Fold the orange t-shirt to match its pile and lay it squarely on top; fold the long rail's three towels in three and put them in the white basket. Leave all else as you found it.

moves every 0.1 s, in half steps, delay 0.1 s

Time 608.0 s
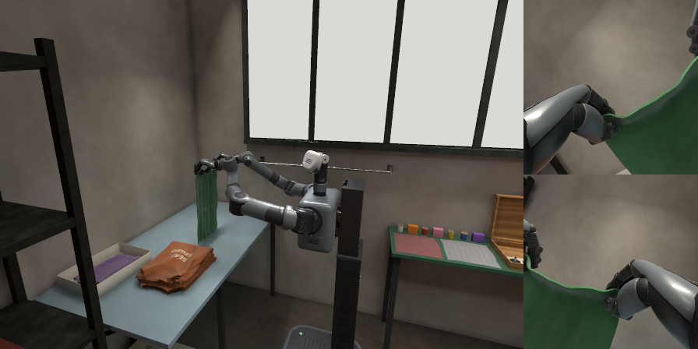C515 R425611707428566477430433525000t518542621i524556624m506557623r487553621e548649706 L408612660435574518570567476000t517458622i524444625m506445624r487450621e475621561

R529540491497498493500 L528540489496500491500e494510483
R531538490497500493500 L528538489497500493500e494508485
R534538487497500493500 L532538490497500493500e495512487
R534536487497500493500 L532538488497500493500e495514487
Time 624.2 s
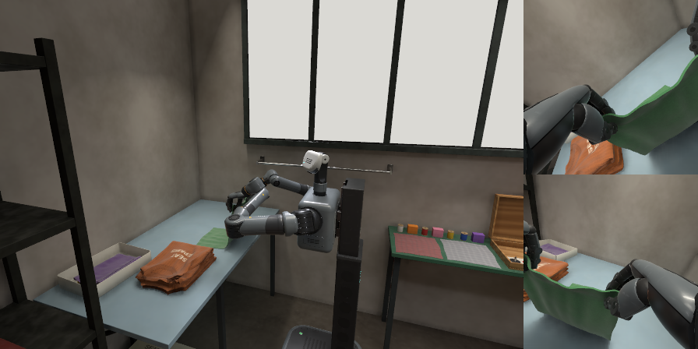C515 R477660689468588464408480532000t517542621i524556624m506557623r487553621e597661710 L460661642479598502592520468000t517458622i524445624m506445624r487451621e471643547

R537526484491500478500 L539524485491500478500e499498498
R539524485491498478500e518484502 L539526485491502478500e497484493
R540526487493498477500 L537526486492502479500e498480494
R534530489493500477500 L532530488491500478500e498480494
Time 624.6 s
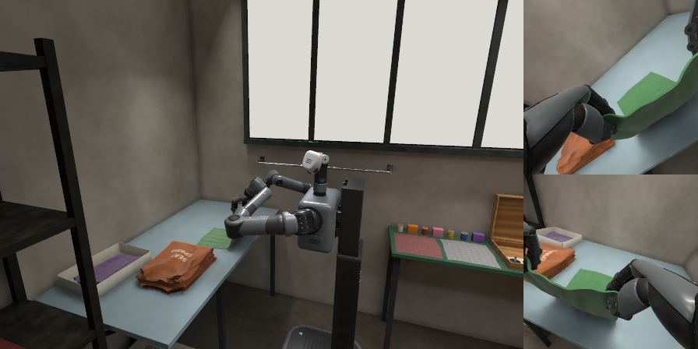C515 R484666686481589459406495533000t517542621i524556624m506557623r487553621e600660710 L468666639494600497594505466000t517458622i524445624m506445624r487451621e471642546

R522536491491500478500 L523536493491500476500e499484496
R509542496492500479500 L508544499494500479500e499490492
R498548501495500482500 L498548501495498482500e500500494
R491546504497500486500 L490546502495500487500
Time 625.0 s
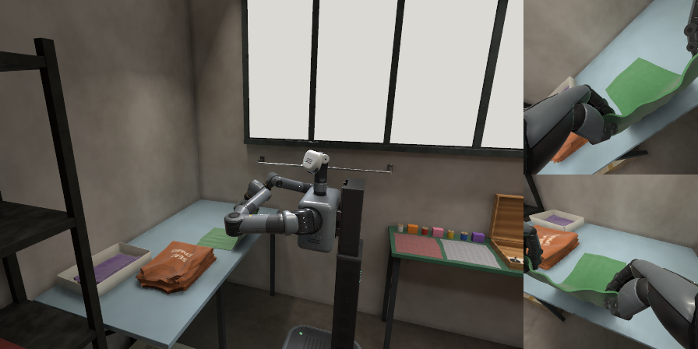C515 R489674684495588453406512533000t517542621i524556624m506557623r487553621e601658711 L472675637510599491594488467000t517458622i524445624m506445624r487451621e471639545

R487540505496500489500 L484540504496500489500
R486530503497500493500 L484530504497500493500
R488522502499500496500 L489522504498500494500
R493512503499500498500 L494510502
